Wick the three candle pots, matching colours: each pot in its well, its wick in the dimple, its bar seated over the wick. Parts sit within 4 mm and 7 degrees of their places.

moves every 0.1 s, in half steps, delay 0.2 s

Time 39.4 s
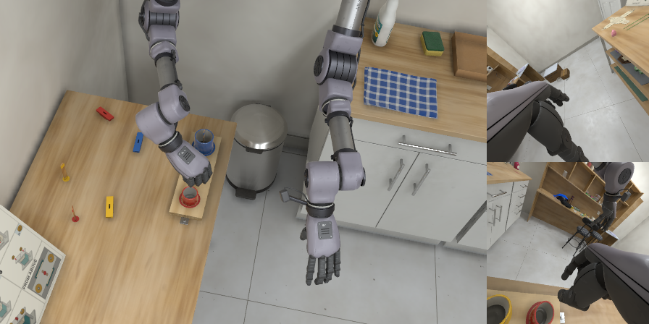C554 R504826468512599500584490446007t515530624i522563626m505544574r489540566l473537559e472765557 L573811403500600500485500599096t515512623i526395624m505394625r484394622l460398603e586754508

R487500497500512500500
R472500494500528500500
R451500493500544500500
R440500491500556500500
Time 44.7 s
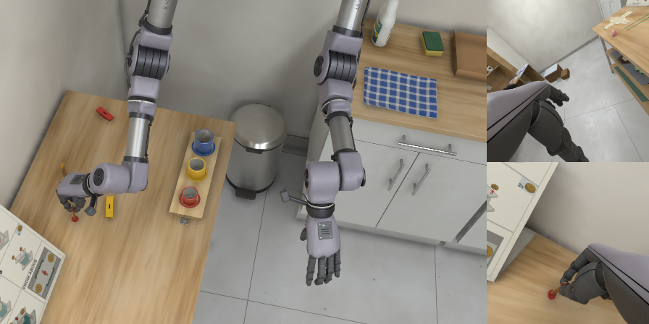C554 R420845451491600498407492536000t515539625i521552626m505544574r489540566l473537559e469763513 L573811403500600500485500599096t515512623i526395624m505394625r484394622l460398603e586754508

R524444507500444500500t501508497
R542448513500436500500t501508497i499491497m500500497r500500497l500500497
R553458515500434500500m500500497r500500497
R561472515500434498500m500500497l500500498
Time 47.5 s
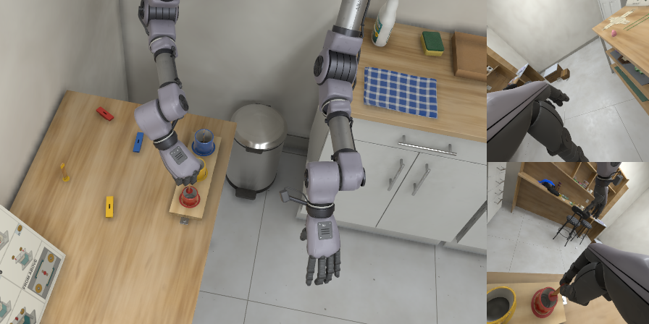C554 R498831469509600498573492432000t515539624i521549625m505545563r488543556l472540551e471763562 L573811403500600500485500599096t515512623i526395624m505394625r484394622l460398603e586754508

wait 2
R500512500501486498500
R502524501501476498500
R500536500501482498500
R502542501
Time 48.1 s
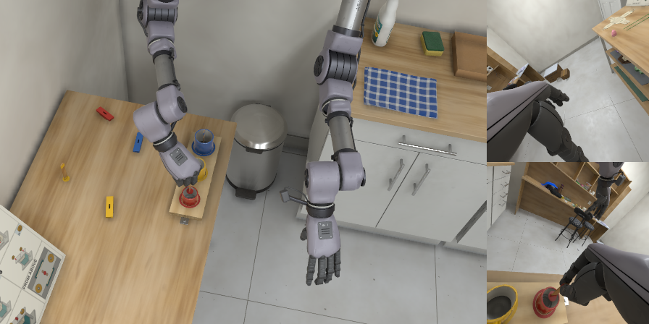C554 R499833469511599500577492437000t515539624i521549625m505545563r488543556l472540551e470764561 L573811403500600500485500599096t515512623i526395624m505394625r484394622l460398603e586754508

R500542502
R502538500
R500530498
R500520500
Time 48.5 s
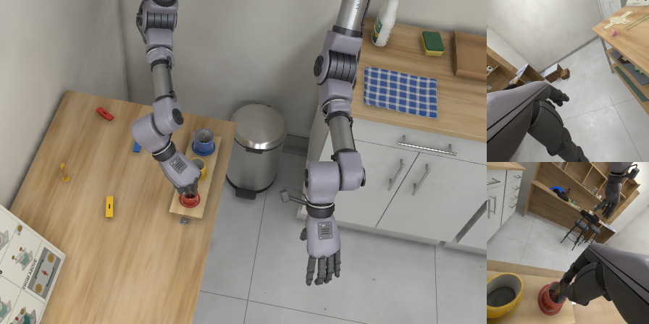C554 R499841469511599501580491440000t515539624i521549625m505545563r488543556l472540551e470765556 L573811403500600500485500599096t515512623i526395624m505394625r484394622l460398603e586754508

hold
hold
hold
hold
R500502500500496500500t502505499i500497499
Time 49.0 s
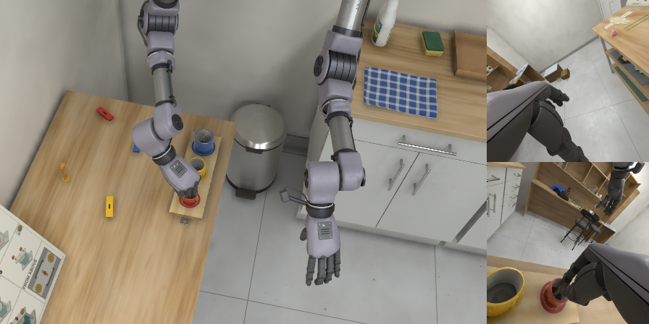C554 R499844469511599501580491440000t515539624i521549625m505545563r488543556l472540551e472765555 L573811403500600500485500599096t515512623i526395624m505394625r484394622l460398603e586754508

R500502500500494500500t499500500i500501500
R500502500500494500500t500499500
R500502502500494500500i500501500
R500500500500492500500t501500500i500502501
R498500500500492500500t501500499i500503501
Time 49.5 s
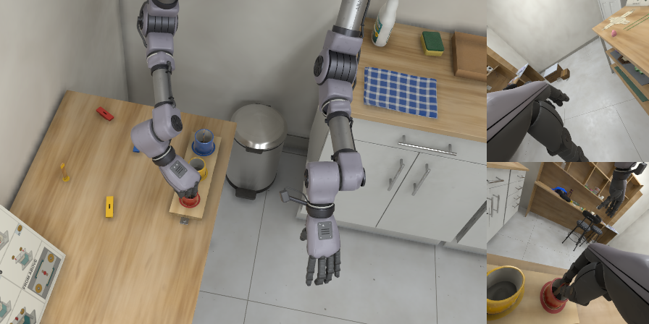C554 R499844469511599501582491443000t513537624i521549625m505545563r488543556l472540551e471766554 L573811403500600500485500599096t515512623i526395624m505394625r484394622l460398603e586754508

R500500500500494500500t501496500i501508501m500500501
R500498500500494500500t502491499i502518500m500499505r500498505l500499504
R502490500t501490500i501516499m500499506r500499505l501497505
R500480498t501494500i501509498m500500506r500499505l501498506
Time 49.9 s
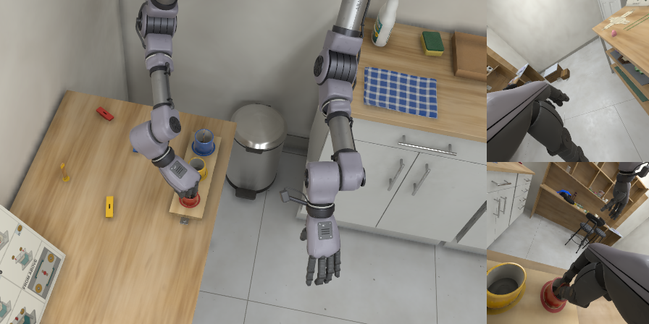C554 R499844469511599501584491447000t514535624i521551626m505545563r488543556l472540551e471766552 L573811403500600500485500599096t515512623i526395624m505394625r484394622l460398603e586754508

R500464500t500499501i500501500m500500506r500499505l500499505
R496452501500504500500t500502501m500499505r500499505
R481454505500526500500t500503500m500499504r500499504l500500502
R463470509500550500500
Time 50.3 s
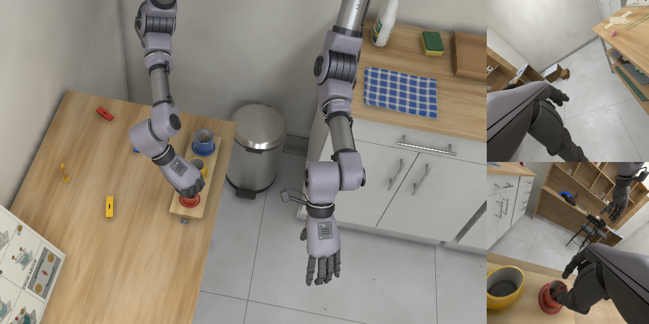C554 R499840469511599501585491449012t515527624i522564625m505545570r489541562l473538557e470765553 L573811403500600500485500599096t515512623i526395624m505394625r484394622l460398603e586754508

R451484511500564500500
R447492510500566500500
R445498509500566500500
R445500511500564502500
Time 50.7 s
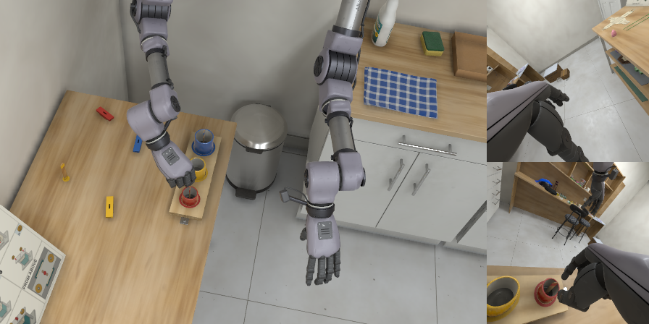C554 R492833470511599498567491426008t515530624i522563626m505544574r489540566l473538559e465761564 L573811403500600500485500599096t515512623i526395624m505394625r484394622l460398603e586754508

R445502511499566502500
R443502511499568502500
R445502511500566502500
R446502508500564502500
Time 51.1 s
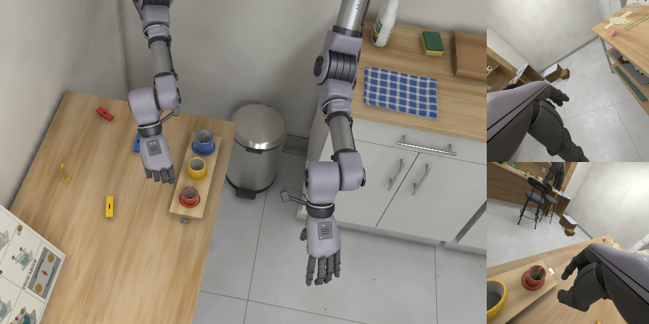C554 R481832472509599494525492404008t515530624i522563626m505544574r489540566l473538559e467758573 L573811403500600500485500599096t515512623i526395624m505394625r484394622l460398603e586754508

R446502508499564502500
R445504511499566502500
R445502511500566502500
R445502509500566502500
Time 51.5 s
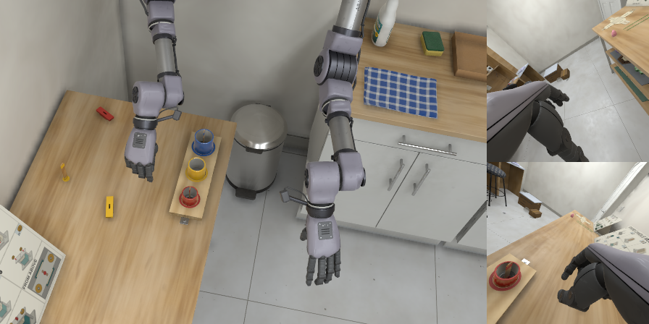C554 R469832474505599491479492403008t515530624i522563626m505544574r489540566l473538559e470757577 L573811403500600500485500599096t515512623i526395624m505394625r484394622l460398603e586754508

R444502507500566502500
R443502509500566502500
R445502509500564502500
R445502509502566501500
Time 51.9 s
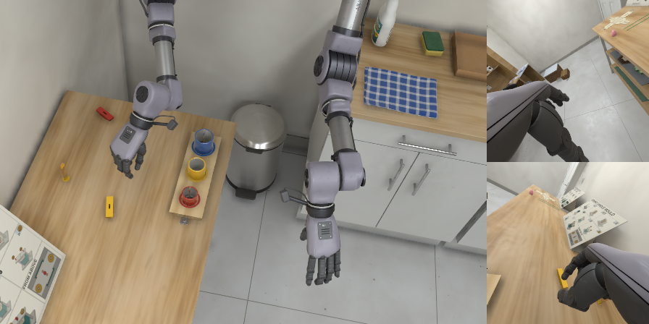C554 R457833476500599490436492423008t515530624i522563626m505544574r489540566l473538559e470758576 L573811403500600500485500599096t515512623i526395624m505394625r484394622l460398603e586754508

R445502509502566501500
R444500507502566501500
R443500509502566501500
R445502509502566501500
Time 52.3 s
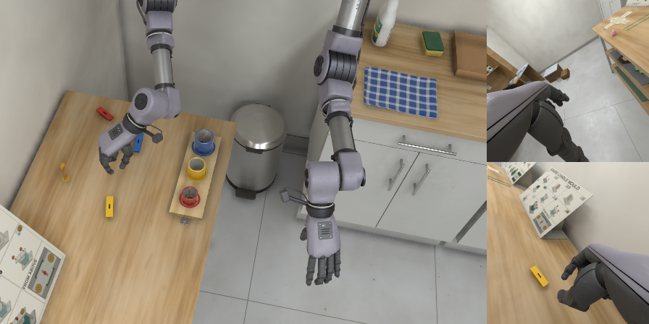C554 R445833478496599491409492460008t515530624i522563626m505544574r489540566l473538559e469760570 L573811403500600500485500599096t515512623i526395624m505394625r484394622l460398603e586754508

R443502509502566501500
R442500507502568501500
R442500507502566500500
R445502509504564499500
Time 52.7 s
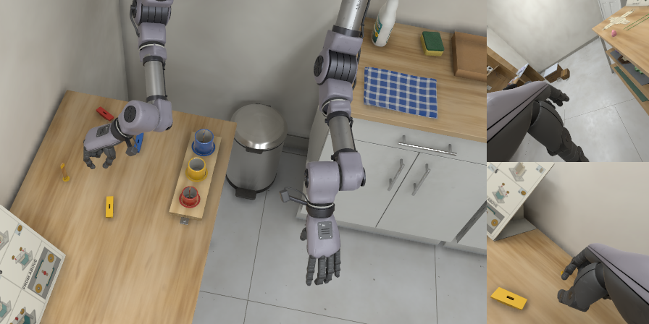C554 R433833480492599494400492506008t515530624i522563626m505544574r489540566l473538559e465763559 L573811403500600500485500599096t515512623i526395624m505394625r484394622l460398603e586754508

R443500509504566499500
R442500507502568500500
R442502507502566500500
R445506509502562500500
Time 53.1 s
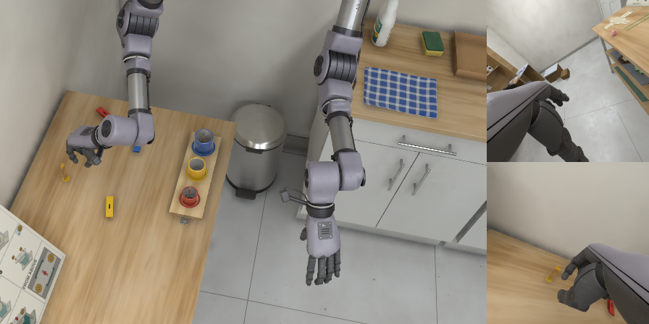C554 R421833482491600499414493551008t515530624i522563626m505544574r489540566l473538559e457762547 L573811403500600500485500599096t515512623i526395624m505394625r484394622l460398603e586754508

R456510506502548500500
R468516505502532500500
R482514504502516500500
hold
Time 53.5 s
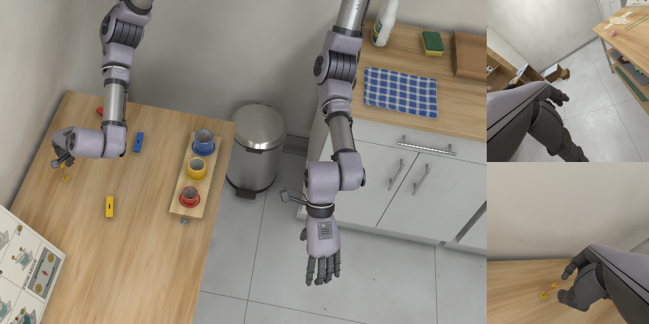C554 R410834483491600503443493582008t515530624i522563626m505544574r489540566l473538559e449759534 L573811403500600500485500599096t515512623i526395624m505394625r484394622l460398603e586754508

hold
hold
R497508503500504500500t500499500i500498499
R493518504500506500500t500504499i500494498r500500499
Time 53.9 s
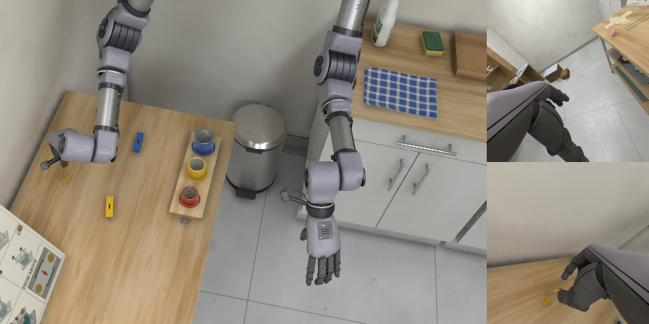C554 R408836484492600504449492586008t515530624i522563626m505544574r489540566l473538559e449759531 L573811403500600500485500599096t515512623i526395624m505394625r484394622l460398603e586754508

R495528503t499500500i500499500r500500501
R498530500500502500500t500502500i500498500r500500501
R500528500t501508498i500492497m500500498r500500498l500500499
R500518500t500500501i500502500m500500501r500500499l500500501
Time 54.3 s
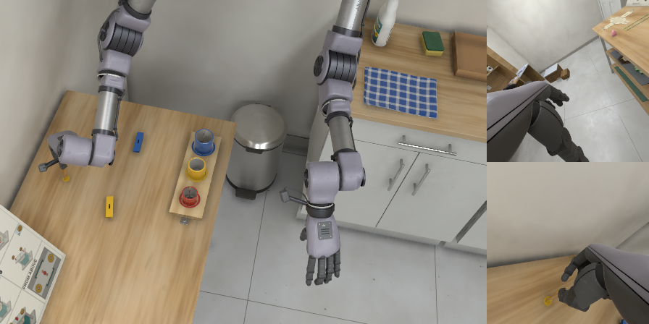C554 R407840484492600505452492587005t515531624i522560625m505544574r489540566l473538559e450759529 L573811403500600500485500599096t515512623i526395624m505394625r484394622l460398603e586754508

R500510500m500500501
Rt499496501r500500501l500500501
R500500500i500502501
hold
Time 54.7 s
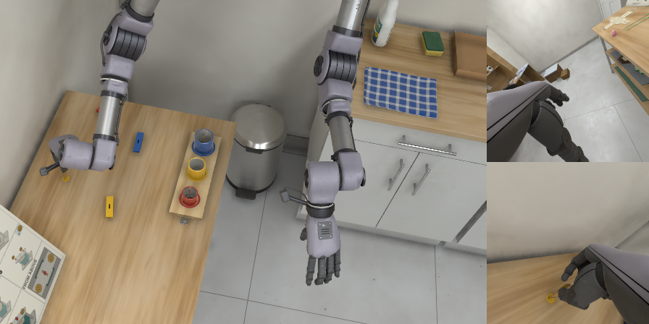C554 R407844484492600505452492587005t515532625i522561625m505544574r489540565l473538560e452760526 L573811403500600500485500599096t515512623i526395624m505394625r484394622l460398603e586754508

Rt500502500i500499500
Rt500505500i499496500
Ri499495500
Rt500504500i499495500
Rt500504500i499494500
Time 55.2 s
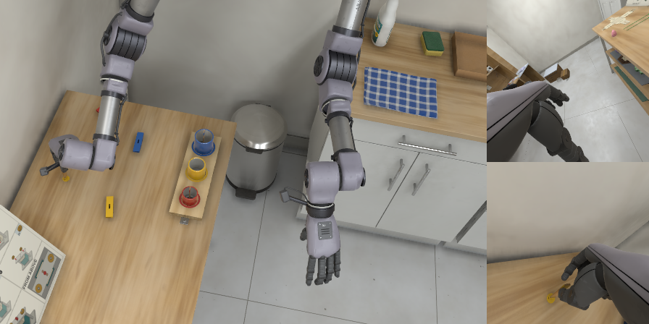C554 R407844484492600505452492587004t515533624i522561626m505544574r489540566l473538560e452760526 L573811403500600500485500599096t515512623i526395624m505394625r484394622l460398603e586754508

Rt500504500i499494500
Rt500504500i499494499
Rt500504500
Rt501502499i500496499
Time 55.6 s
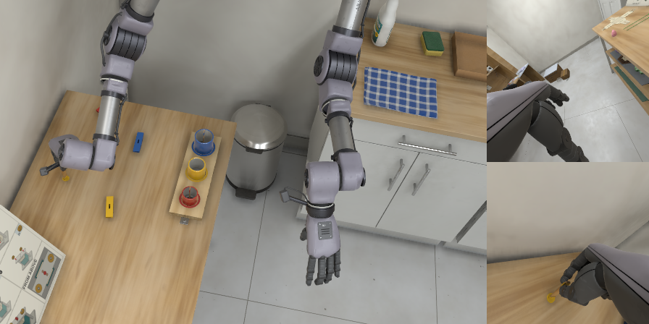C554 R407844484492600505452492587000t515538624i521554626m505544574r489540566l473538560e452760526 L573811403500600500485500599096t515512623i526395624m505394625r484394622l460398603e586754508

Rt501506498i499493498m500500498r500500499l500500498
R500498500500498500500t501508497i499490496m500500497r500500497
R500482498500492500500m500500497l500500497
R502462500500484500500t502510497i499491497m500500497r500500497
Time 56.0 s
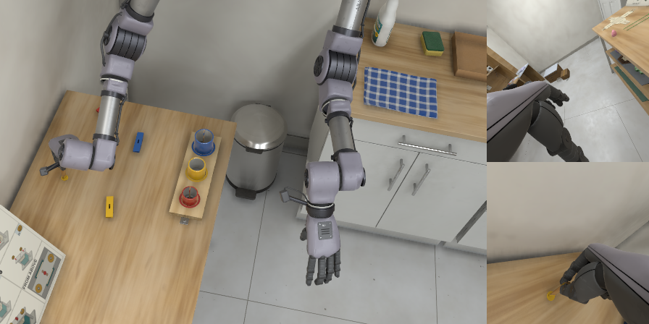C554 R407843484492600505452492587000t515539624i521552626m505544574r489540566l473538559e452760526 L573811403500600500485500599096t515512623i526395624m505394625r484394622l460398603e586754508

R508448500500466500500m500500497r500500497l500500498
R519444502500446500500m500500497l500500498
R534446504500436500500m500500497r500500497l500500498
R546452506500434500500
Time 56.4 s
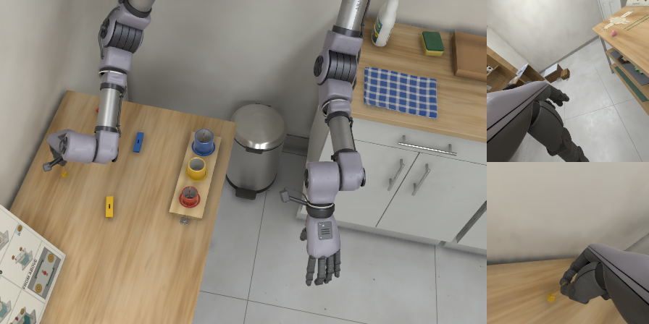C554 R408837484491600503441492580000t514540624i521551626m505544570r489540562l473538556e449759534 L573811403500600500485500599096t515512623i526395624m505394625r484394622l460398603e586754507

R555464506500434500500m500500497r500501497l500501498
R561472506500434500500
R563480508500434500500m500500497r500501498l500501498
R565488507500434498500
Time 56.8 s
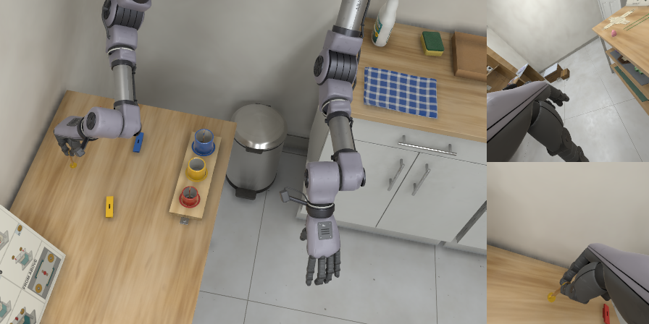C554 R416826485490600499411492545000t514540624i521551626m505544567r489540559l473538554e449758552 L573811403500600500485500599096t515512623i526395624m505394625r484394622l460398603e586754507

R567492507500434498500
R569496507498434500500m500501498r500501499l500501498
R567498507498436500500
R569500507500434498500
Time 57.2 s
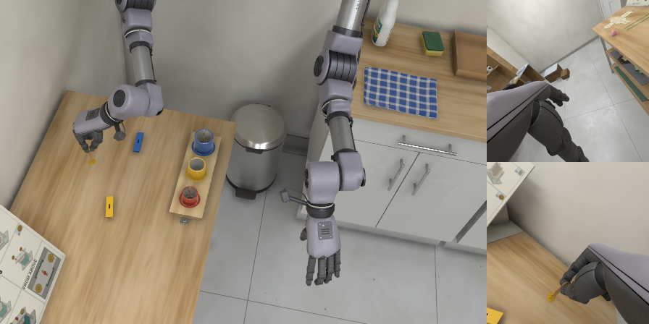C554 R430823486492600496400492499000t514540624i521551626m505544564r488541557l473539552e456756568 L573811403500600500485500599096t515512623i526395624m505394625r484394622l460398603e586754507

R567502507500434498500
R565502506498434499500
R567502507498434499500
R567502507500434498500
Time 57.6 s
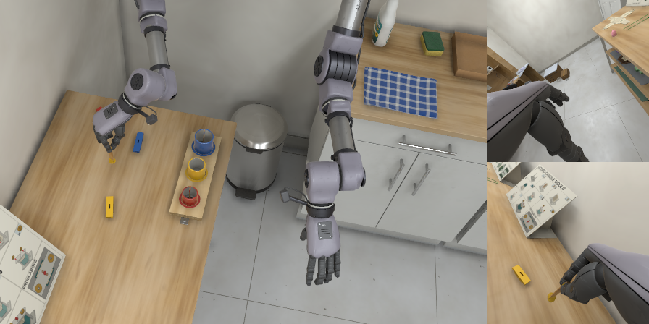C554 R444823487495600492412492454000t514540624i521551626m505545562r488542556l472540551e464753581 L573811403500600500485500599096t515512623i526395624m505394625r484394622l460398603e586754507

R569502507500434498500
R565500506500434498500
R565500506500434498500
R567502505500434498500
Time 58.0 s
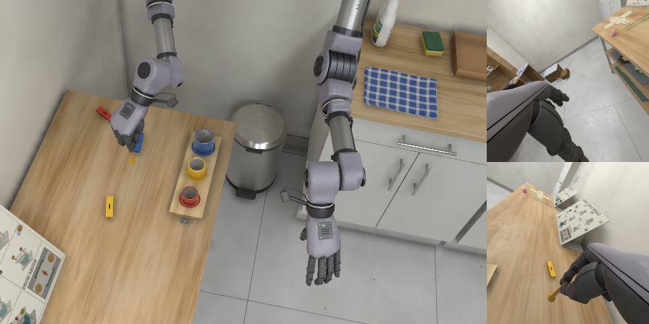C554 R458823489499600491443492419000t514540624i521551626m505545562r488542556l472540551e468748589 L573811403500600500485500599096t515512623i526395624m505394625r484394622l460398603e586754507

R567502505500436498500
R567502505500434498500
R565502506501434498500
R567502505501434498500t504509497r500501500
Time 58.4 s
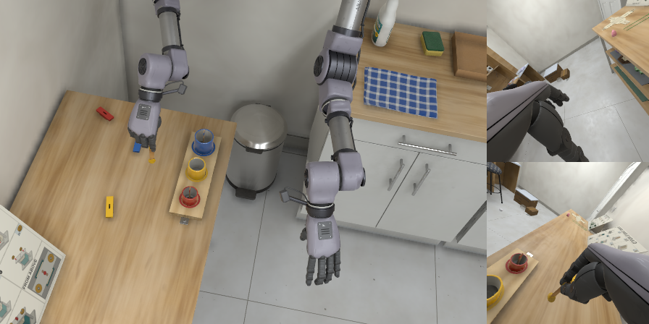C554 R472823490503600491486492401000t514540624i521551626m505545562r488542556l472540551e472746593 L573811403500600500485500599096t515512623i526395624m505394625r484394622l460398603e586754508

R571502504501434498500
R571504504501434496500
R569506505501434496500
R564508504501436498500
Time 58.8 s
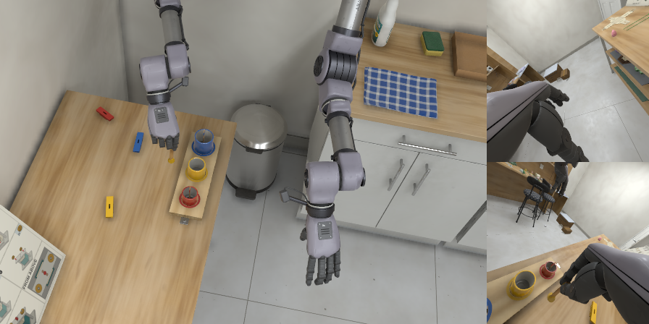C554 R486823491506600494533492406000t515540624i521551626m505545562r488543556l472540551e472748592 L573811403500600500485500599096t515512623i526395624m505394625r484394622l460398603e586754508

R556510503501450498500
R544512502501470498500
R523510503501486498500
hold
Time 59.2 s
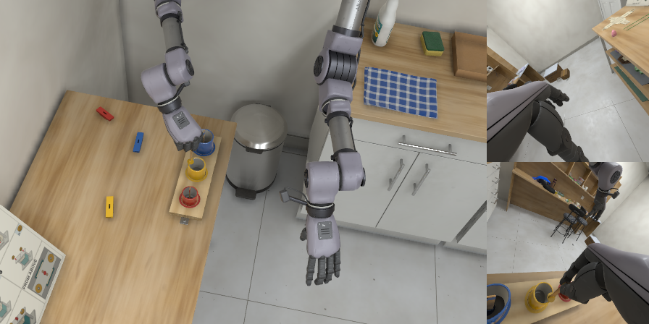C554 R499824492508600497569492428000t515540624i521551626m505545562r488543556l472540551e474753586 L573811403500600500485500599096t515512623i526395624m505394625r484394622l460398603e586754508

R500502500
hold
hold
hold
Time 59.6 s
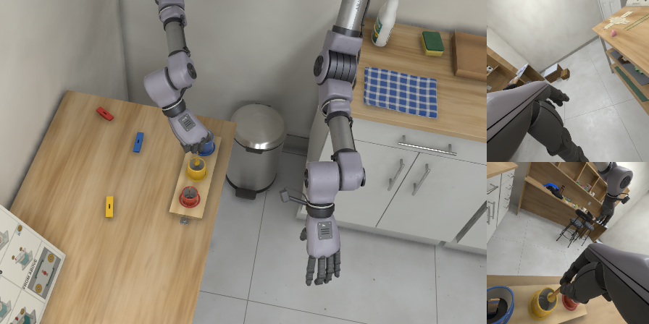C554 R502826492509600498573492432000t515540624i521551626m505545562r488543556l472540551e476754584 L573811403500600500485500599096t515512623i526395624m505394625r484394622l460398603e586754508

hold
R499512502500488498500
R499524504499480496500
R497540503499484496500
R500552502
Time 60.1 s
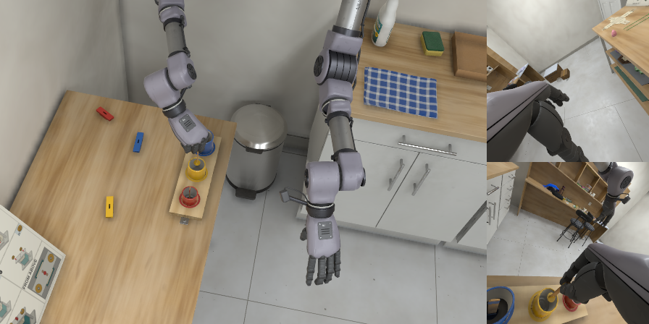C554 R503827493510599499575492434000t515540624i521551626m505545562r488543556l472540551e475754583 L573811403500600500485500599096t515512623i526395624m505394625r484394622l460398603e586754508

R500556502
R502548500
R500534500
R500520500
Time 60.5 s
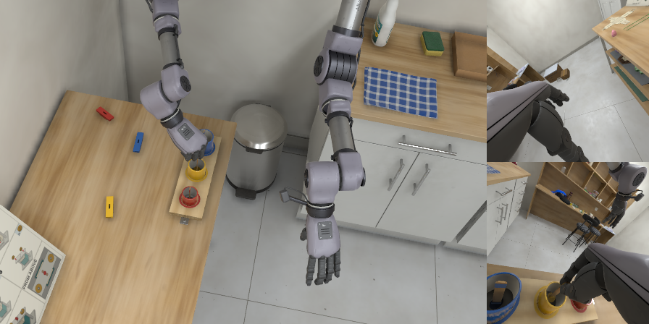C554 R502837493512599499579490440000t515540624i521551626m505545562r488543556l472540551e473757579 L573811403500600500485500599096t515512623i526395624m505394625r484394622l460398603e586754508

R498510500
R500504500
hold
hold
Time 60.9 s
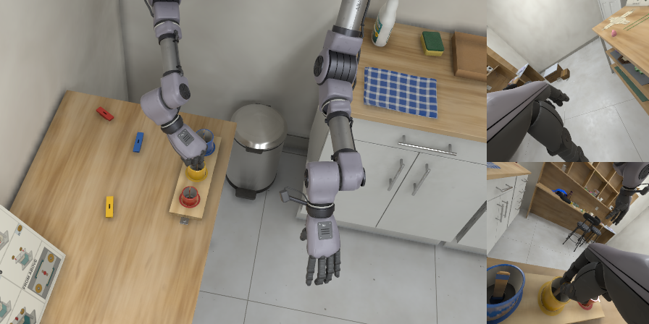C554 R502842493512599499579490440000t515540624i521551626m505545562r488543556l472540551e473758577 L573811403500600500485500599096t515512623i526395624m505394625r484394622l460398603e586754508

R500500500
hold
hold
hold
R500500500
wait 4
R500502500500498500500t501504499i499496499
R500502502500494500500t500499500i500501500
R500502502500492500500
R500502502500492500500i500501500
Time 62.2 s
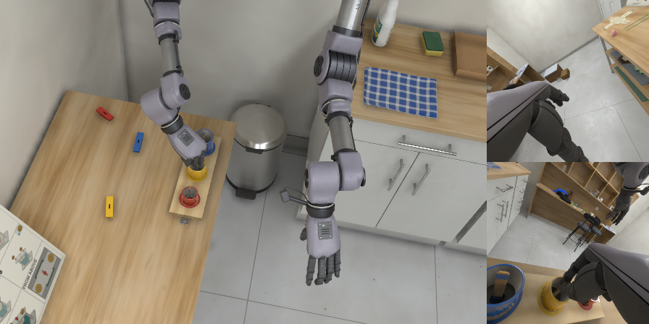C554 R502842493512599499580490441000t514540624i521551626m505545562r488543556l472540551e473758577 L573811403500600500485500599096t515512623i526395624m505394625r484394622l460398603e586754508

R500502500500494500500t501500499i500503500
R500500498500494500500t501500499i500504500
R500500500500492500500t501496500i501511501m500500501r500499501l500500501
R500498500t501492500i502519500m500499505r500498505l500499504
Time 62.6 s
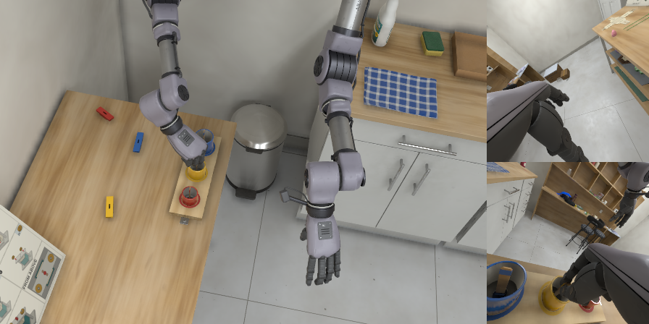C554 R502842493512599500583490445000t514537624i521550625m505545562r488543556l472540551e473758576 L573811403500600500485500599096t515512623i526395624m505394625r484394622l460398603e586754508

R500490500500496500500t501488500i502518498m500499506r500497507l501498505
R500480500t500488500i501512499m500500506r500498507l501498506
R500464500500500500500t500489500i501507500m500500506r500499505l500499505
R495454497500506500500t500494500i500503501m500500505r500500503
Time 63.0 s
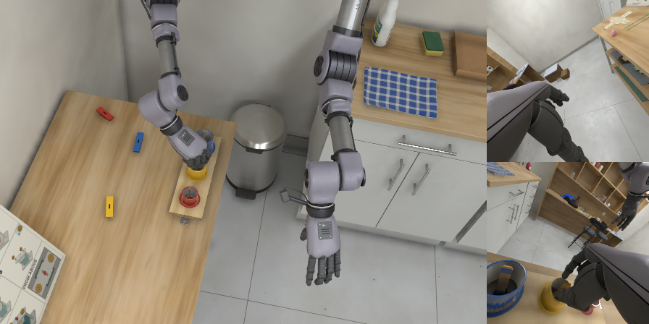C554 R502840493512599500585490448012t515528624i522567625m505544567r489540562l473538555e472759575 L573811403500600500485500599096t515512623i526395624m505394625r484394622l460398603e586754508

R477466489500528500500t500498500m500499504l500500502
R456490479500550502500m500500502r500500501
R445500476500562502500
R444500472500566502500
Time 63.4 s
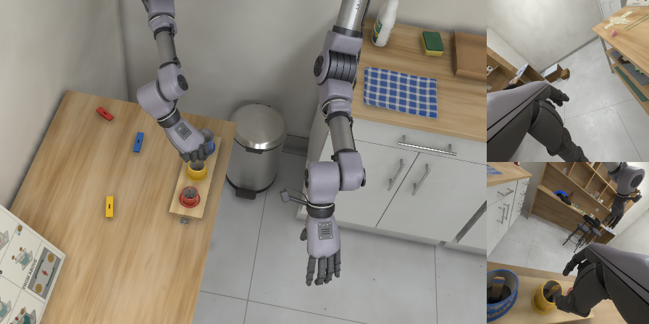C554 R499833492511599499577490437022t515521624i523572626m505543573r489540565l473538559e469756578 L573811403500600500485500599096t515512623i526395624m505394625r484394622l460398603e586754508

R442500472501568504500
R446502471501566504500
R444502472501568504500
R444502472501568504500
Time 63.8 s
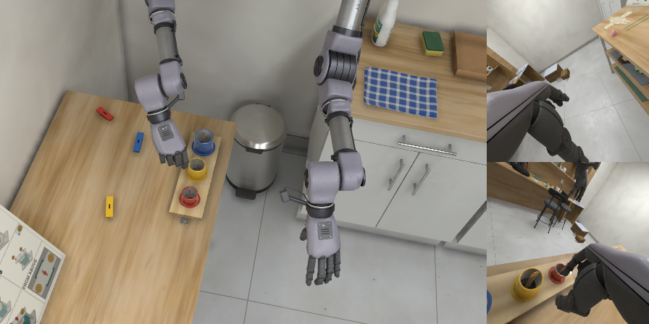C554 R487833486508600495541493409022t515521624i523572626m505544574r489540566l473538559e469754582 L573811403500600500485500599096t515512623i526395624m505394625r484394622l460398603e586754508

R446500471501566504500
R446500469501566504500
R444502472503566503500
R444502472503566503500
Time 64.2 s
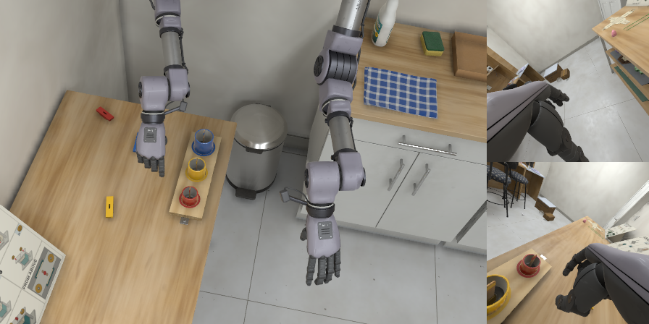C554 R475833480504600494494494400022t515521624i523572626m505544574r489540566l473538559e474755582 L573811403500600500485500599096t515512623i526395624m505394625r484394622l460398603e586754508

R444502470502566501500
R444504470502566501500
R444508470502568501500
R446512471502566501500
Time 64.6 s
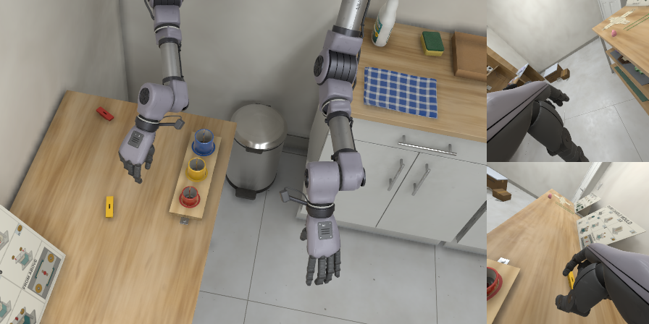C554 R463834474501600495449497414022t515521624i523572626m505544574r489540566l473538559e474759576 L573811403500600500485500599096t515512623i526395624m505394625r484394622l460398603e586754508

R446516471504566501500
R444522472504568501500
R449530473504568501500
R456538477504568499500
